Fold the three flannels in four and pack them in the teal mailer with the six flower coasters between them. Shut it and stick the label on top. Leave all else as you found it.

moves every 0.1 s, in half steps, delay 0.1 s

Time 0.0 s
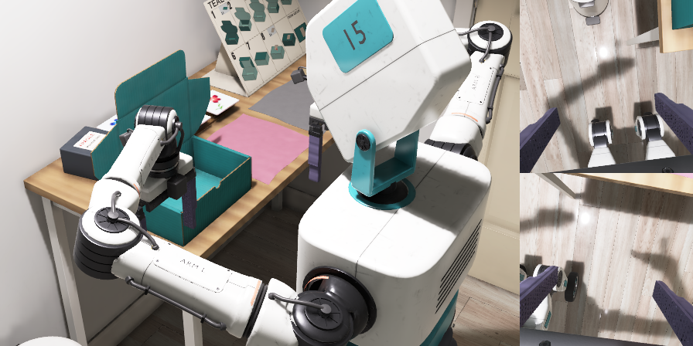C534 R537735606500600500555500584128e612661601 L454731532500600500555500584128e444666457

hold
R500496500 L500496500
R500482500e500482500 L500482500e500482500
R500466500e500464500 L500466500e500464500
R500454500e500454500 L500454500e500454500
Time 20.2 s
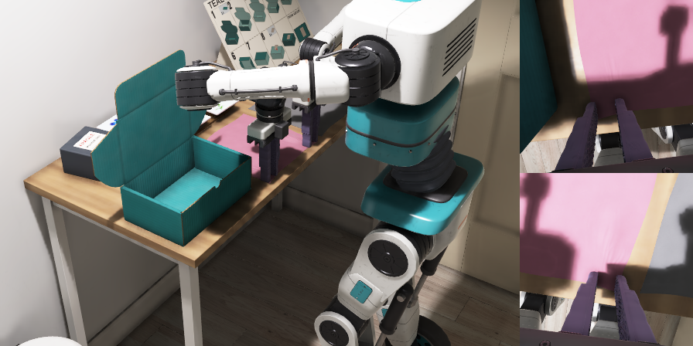C534 R532771685500600500554500584021e577694745 L504771646500600500555500584022e467675586

R499506498500500500495 L501504502500500500495
R499506498 L503504505
R499504498500500500496 L503504505500500500495
R499504496
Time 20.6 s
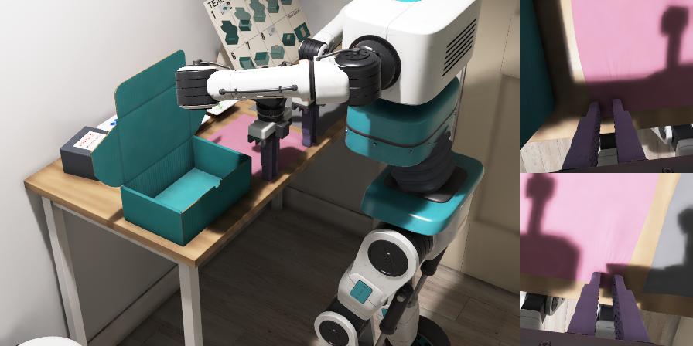C534 R532771685500600500554500584013e576694744 L505771646500600500555500584013e467676587

R499504496500500500496 L501504502500500500496
R499504496 L503504505
R499506498499500498497 L503504505500500500497
R499504498
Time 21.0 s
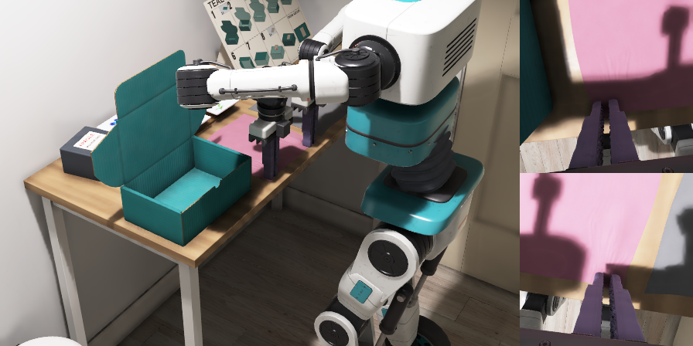C534 R532771684500600500554500584004e576694744 L505771647500600500555500584002e467676588

R499504498500500500500 L501506502
R497506495500500500495
L503504503
hold
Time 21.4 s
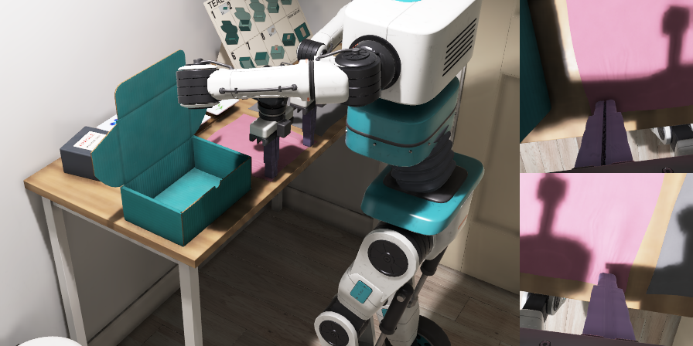C534 R531771683500600500554500584000e575694743 L506771647499600500555500584001e468676589

hold
L500506500
R500504498
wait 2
R502498499 L502498499
R505490497 L505490497
R505482495500502502500 L505482497
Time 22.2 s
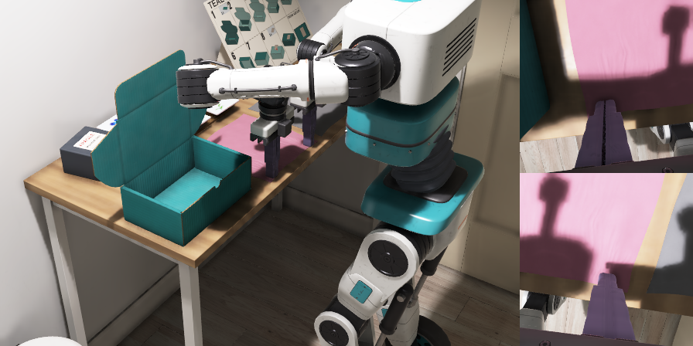C534 R531771683501600500554500584000e575694743 L506771647500600500555500584001e468676589

R505478495 L507478496500500498500
R505480495 L505480495
R505482497 L505484497
R502490499 L504490499
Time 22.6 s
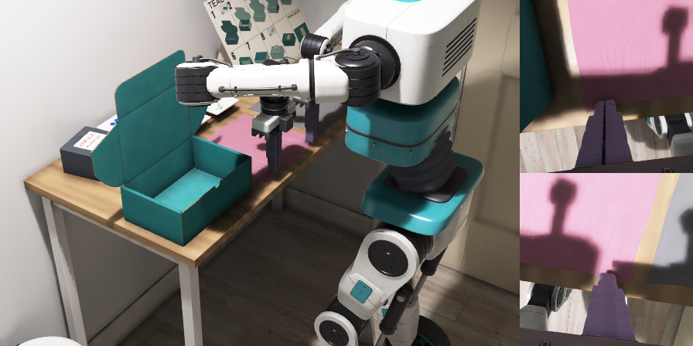C534 R533766682500600500555500584000e575693744 L507767646500600500555500584001e467674588

hold
hold
hold
R488498507500500500510 L498498501500500500510
R476496517500500500516 L497496505500500500525
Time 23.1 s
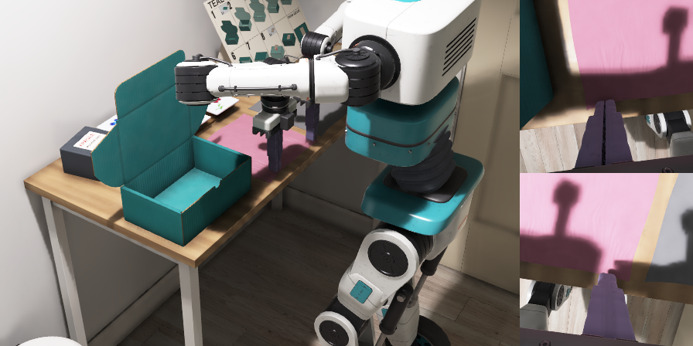C534 R533766682500600500555500584000e575692744 L508766646500600500555500584001e467673588

R464496524 L496492507
R456496531500502500529 L498492508500502500540
R451494536 L498490508500502502540
R446492537500500500514 L497490512500502502540
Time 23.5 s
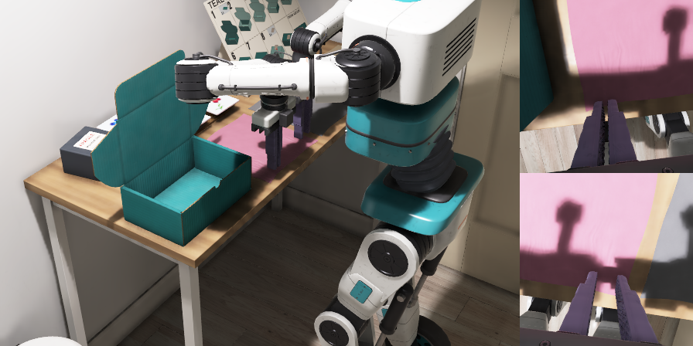C534 R525765687500600500556500583029e574690744 L507764648501600500555499583017e467672588

R442492540500500500500 L497492520500502500520
R437492541500502500513 L499494531500502500528
R434492538 L499496541
R431494533501500502509 L502500546500502500532
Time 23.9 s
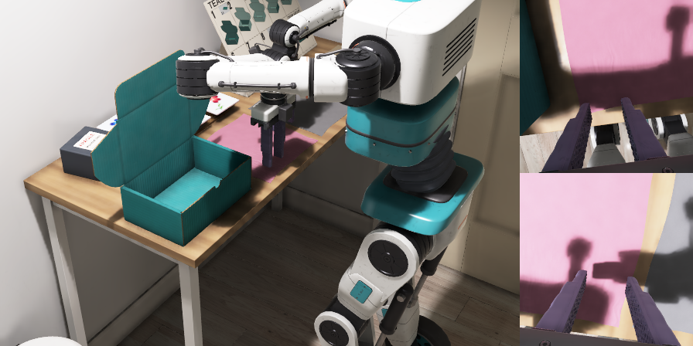C534 R511763697501600499556500583056e569687742 L507762653500600500557500582055e468671594

R425496524501502502500 L504502546
R421498513502502500509 L508504547
R421500506500502500500 L512506544
R423502503 L515506540
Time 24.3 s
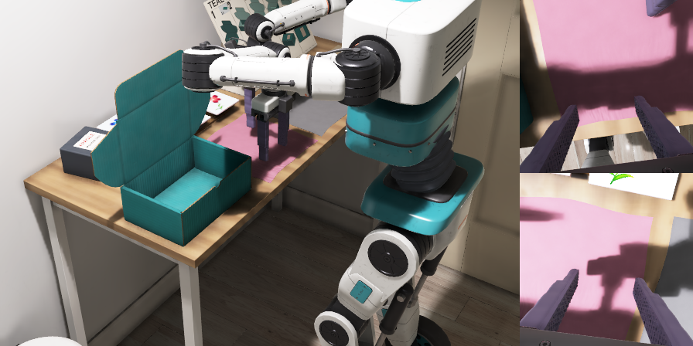C534 R494762701501600500557500582074e558686734 L508763663500600500557500582076e471673604

R433504489 L516506539
R445508473 L515508534
R458516470 L508518520
R471524475 L503526507
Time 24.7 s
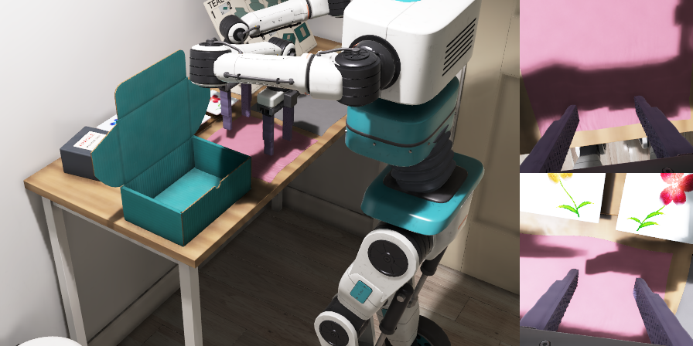C534 R482763698501600499557500582074e551686726 L511764671500600500557501582076e473675610

R485530486 L500528500
R495532497 L500522500
R500522502 L500514500
hold
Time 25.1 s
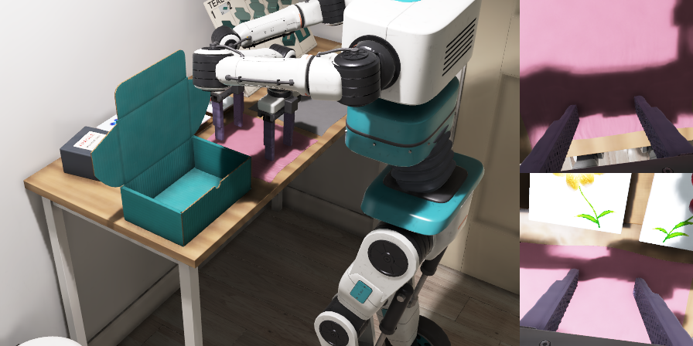C534 R478770695501600500558500582074e547689719 L511770671500600500557500582076e474678611

R500500500
hold
hold
R500502500 L500502500
R500506500 L500504500
